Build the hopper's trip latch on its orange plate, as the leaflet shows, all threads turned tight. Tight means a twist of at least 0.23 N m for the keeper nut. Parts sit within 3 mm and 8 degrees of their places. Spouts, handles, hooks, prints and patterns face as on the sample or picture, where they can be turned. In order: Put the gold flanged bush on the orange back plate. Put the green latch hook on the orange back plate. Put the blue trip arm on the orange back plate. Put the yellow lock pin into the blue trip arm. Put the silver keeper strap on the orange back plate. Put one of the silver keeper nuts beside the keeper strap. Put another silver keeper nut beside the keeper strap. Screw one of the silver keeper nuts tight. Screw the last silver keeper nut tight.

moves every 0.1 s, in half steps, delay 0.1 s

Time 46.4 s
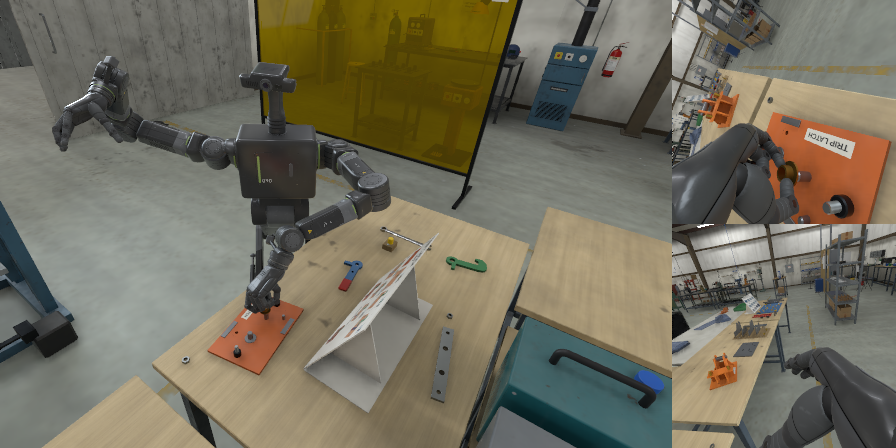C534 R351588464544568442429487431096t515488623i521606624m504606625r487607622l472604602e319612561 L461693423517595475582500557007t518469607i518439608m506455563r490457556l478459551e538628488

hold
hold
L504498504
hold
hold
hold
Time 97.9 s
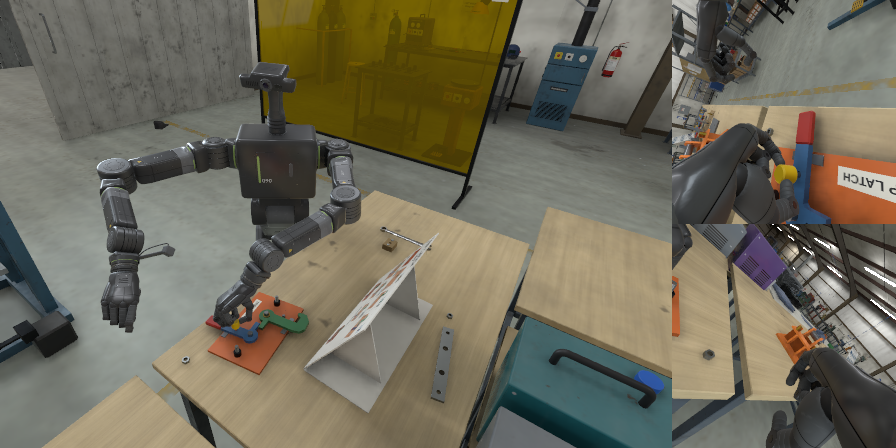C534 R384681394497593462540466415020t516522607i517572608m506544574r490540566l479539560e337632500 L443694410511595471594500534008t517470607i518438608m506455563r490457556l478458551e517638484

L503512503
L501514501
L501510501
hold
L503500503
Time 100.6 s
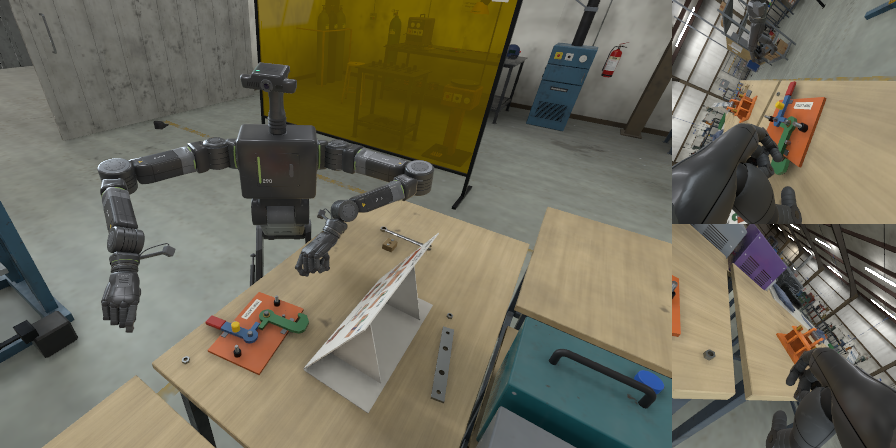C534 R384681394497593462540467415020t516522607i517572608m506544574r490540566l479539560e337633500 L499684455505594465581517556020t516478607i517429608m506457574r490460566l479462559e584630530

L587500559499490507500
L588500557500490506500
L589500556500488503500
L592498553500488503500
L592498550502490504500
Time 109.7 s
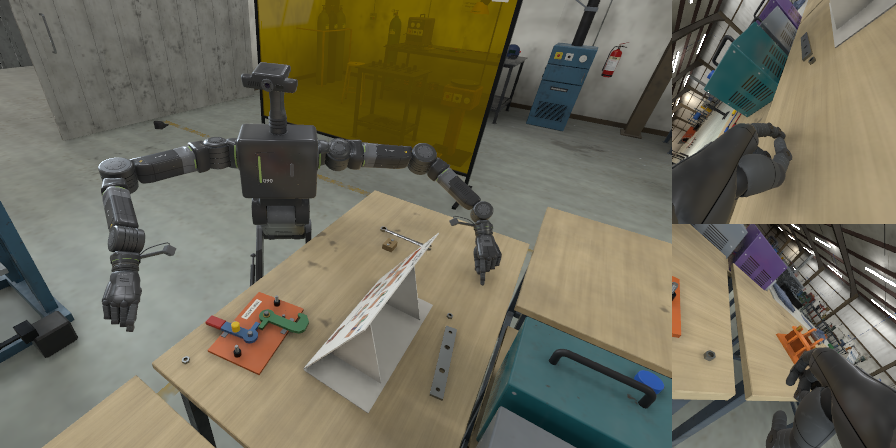C534 R385680394497593462540467415020t516522607i517572608m506544574r490540566l479539560e337632500 L644704489512597478507521597000t533422594i529390621m505460564r490463558l478463555e591631573

L506496529500488500500
L501496520500490500500
L499496510500494500500
hold
L499492501500498500500
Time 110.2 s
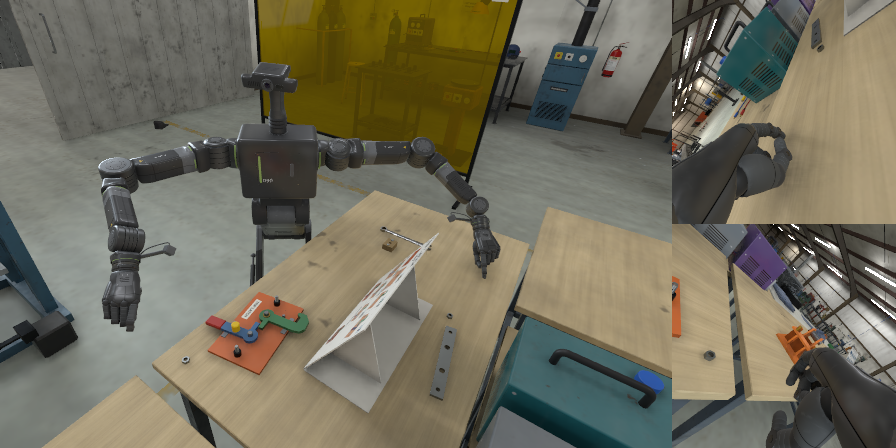C534 R385680395497593462540467415020t516522607i517572608m506544574r490540566l479539560e337632500 L645704496514597479499521598000t533422594i529390621m505460564r490463558l478463555e591629577

L499486501501498501500
L497480500504498504500
L494468497509496508500
L493448499515492513500
L494446500515492513500
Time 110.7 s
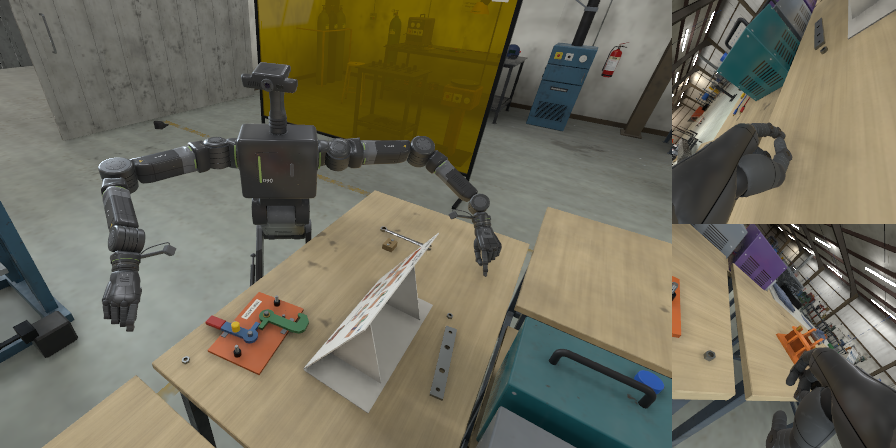C534 R385680394497593462540467415020t516522607i517572608m506544574r490540566l479539560e337632500 L645699496510598485495516599000t533422594i529390621m505460564r490463558l478463555e591627578

L496462502510494509500
L497478500506496505500
L497488500503498503500
hold
hold
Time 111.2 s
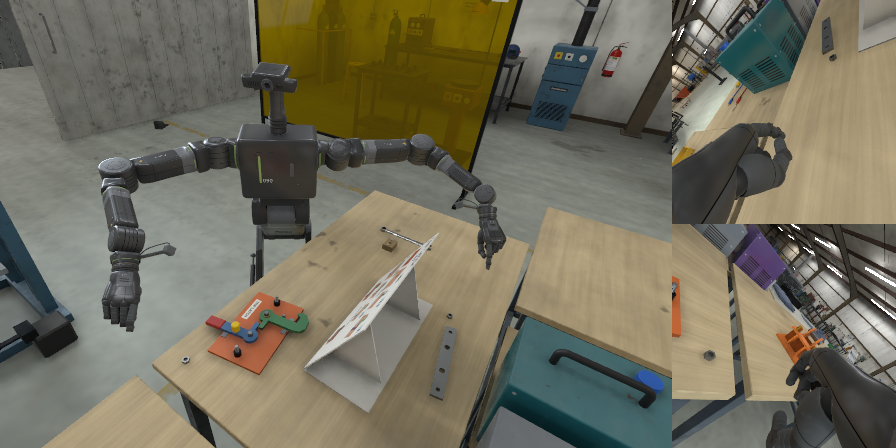C534 R385680394497593462540467415020t516522607i517572608m506544574r490540566l479539560e337632500 L644692496504600492490508599000t533422594i529390621m505460564r490463558l478463555e591626578

hold
Lt504498500i500494498m500501505r500500501
Lt514491497i499487493m500496534r500503515l500502504
Lt520484491i499475484m499455561r498481552l497495530
Lt518479483i498474480m499396539r493428558l487462549
Lt511481480m499397509r493393524l485423533
Lt502488486m500434482r494410489l485419501
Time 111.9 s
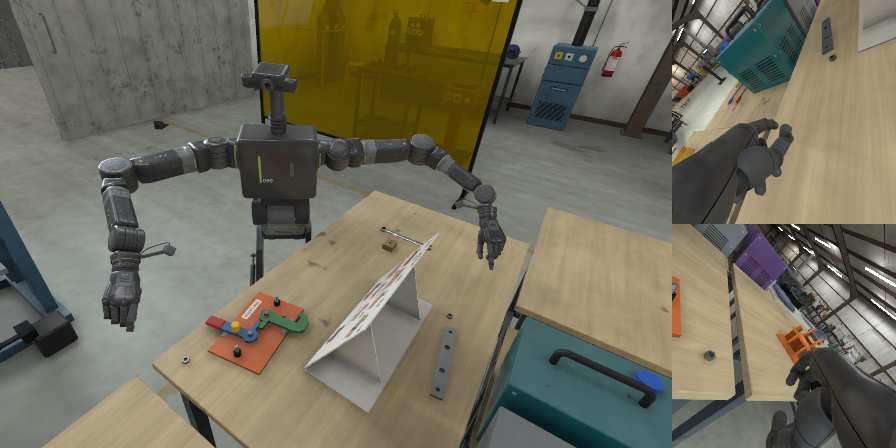C534 R385680394497593462540467415020t516522607i517572608m506544574r490540566l479539560e337632500 L644692496504600492490508599012t556404584i527363604m504392627r486424621l476446598e591626578

Lt499494492i500497497r499466485l491457489
Lt504504502i497508508m500499499r500495496l498488492
Lt501515509i491538525m499542517r501521512l500504503
Lt492529514i491571529m500588501r504569509l504536512
Lt478541510i494579516m502594466r507593476l513570494
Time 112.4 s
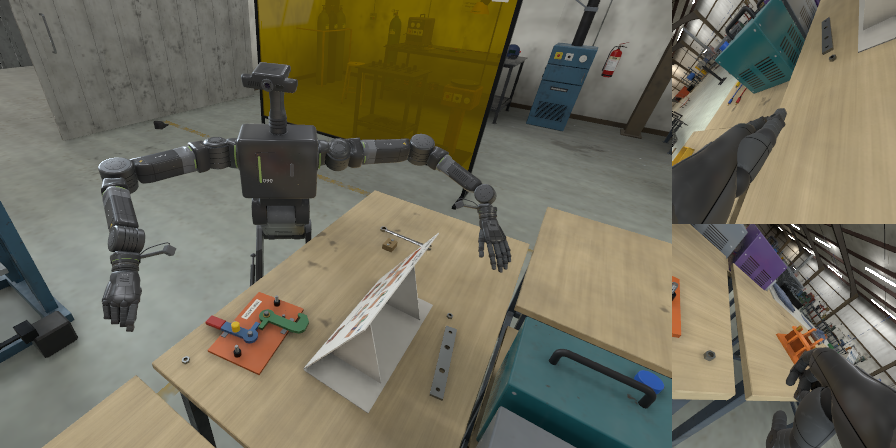C534 R385680394497593462540467415020t516522607i517572608m506544574r490540566l479539560e337632500 L644692496504600492490508599011t557404581i521379617m503377622r483374612l462387594e591626578

Lt467545498i499559502m503560453r506572451l515568468
Lt475533494i500530496m502519467r503530453l505541457
Lt484518495i500505499r501504478
Lt493506498i500502499m500501494r500500493l504501493
L497498497t498502499m500500495l502500497
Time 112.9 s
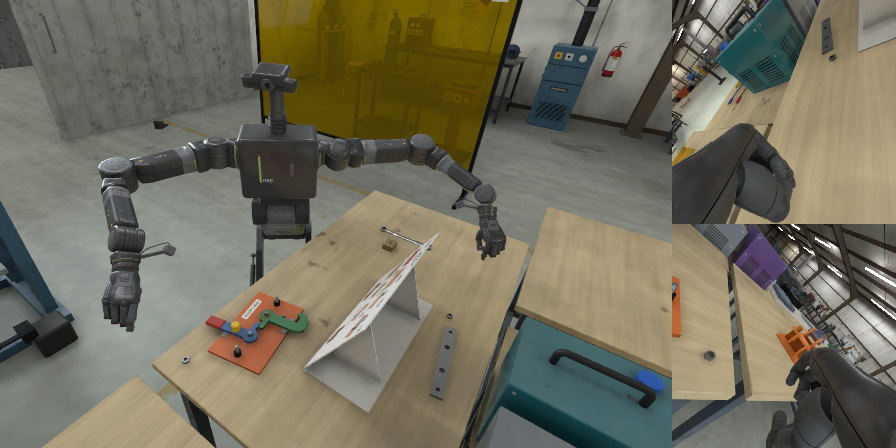C534 R385680394497593462540467415020t516522607i517572608m506544574r490540566l479539560e337632500 L644692496504600492490508599000t523454582i517449625m506457579r490460568l476462562e591626578

L492498491t498502499
L485498478497504500500i500502500l500499497
L469498454494510500500i500502499
L452496428491514498500i500502500
L441496413491516498500i500500501
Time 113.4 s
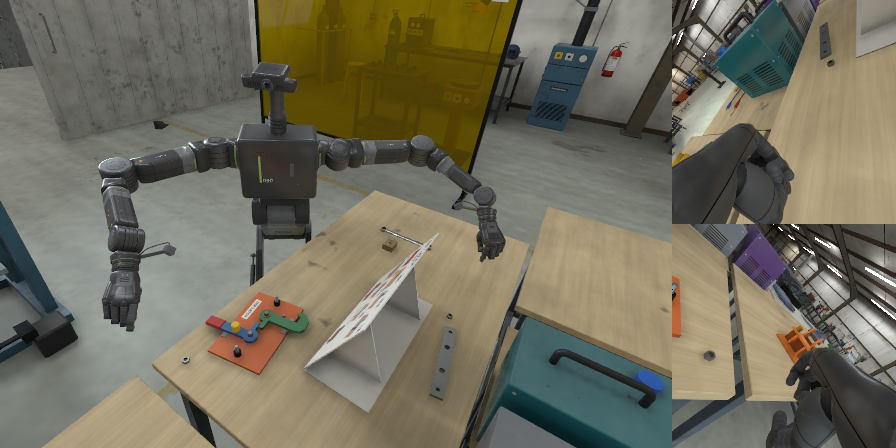C534 R385680395497593462540467415020t516522607i517572608m506544574r490540566l479539560e337632500 L640692489504599489495511599000t521456581i517453624m506457574r490460566l478461560e591629574

L441498410491518498500i500501500
L440498406490518496500i500499500
L441498407490518496500
L440496408490518496500
L440496408490518496500i500498501
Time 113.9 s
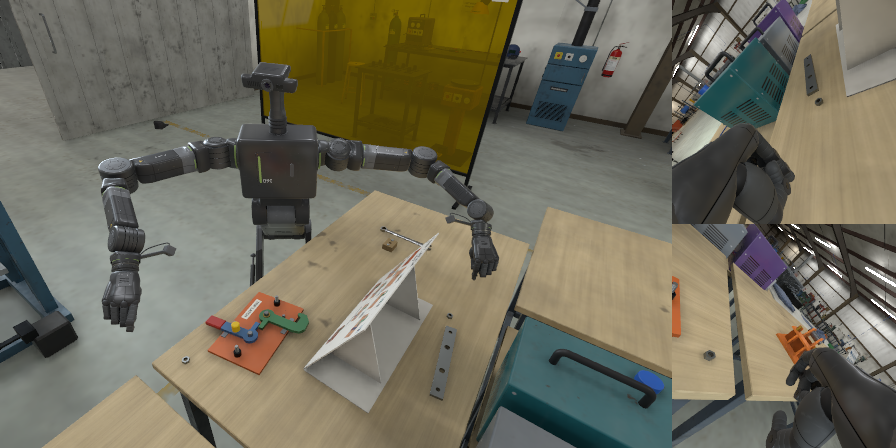C534 R385680394497593462540467415020t516522607i517572608m506544574r490540566l479539560e337632500 L624692463504598480512519597000t521456581i518454624m506457574r490460566l478461560e591637561

L441498410490516496500i500498501e492522434
L440498408490516496500
L440496408490516493500
L438498410490518493500
L443498414490516493500
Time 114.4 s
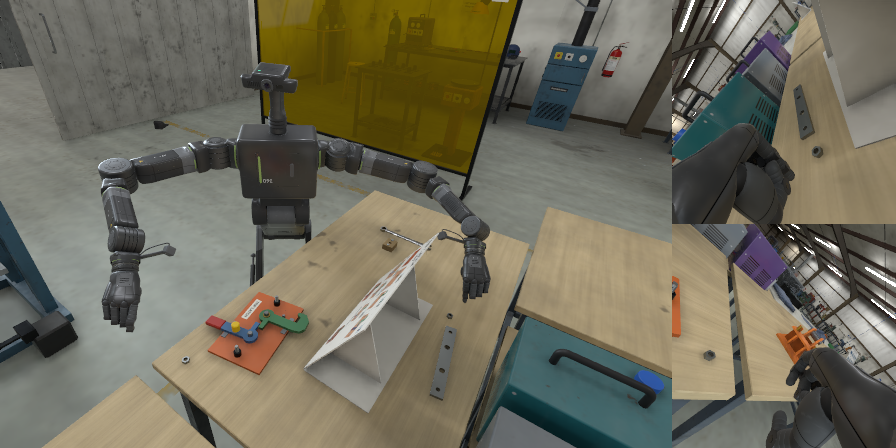C534 R385681394497593463540467415020t516522607i517572608m506544574r490540566l479539560e337632500 L608692437504596471528527592000t521456581i518453624m506457574r490460566l478461560e587643542

L447502421491514495500
L463502445493510496500
L479498470494506497500
L492496491499502499500
hold
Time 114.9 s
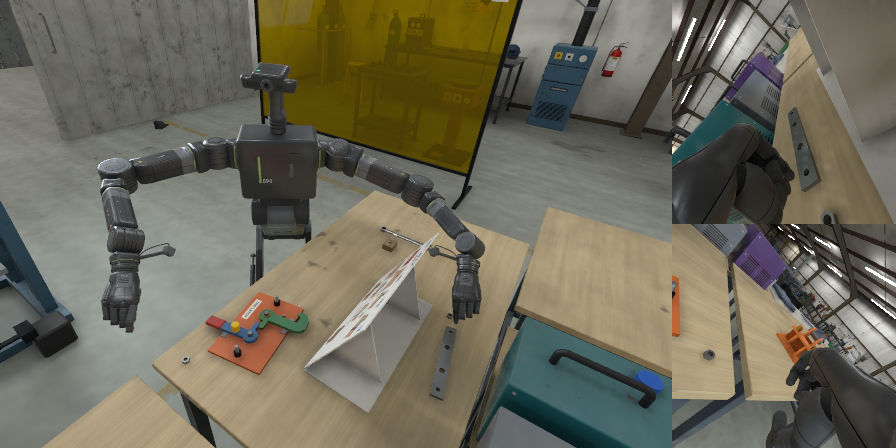C534 R384681394497593463540467415020t516522607i517572608m506544574r490540566l479539560e337632500 L599693421504594465538531587000t521456581i518453624m506457574r490460566l478461560e582647530

hold
hold
L496498499
L491502495
L487510491499502499500
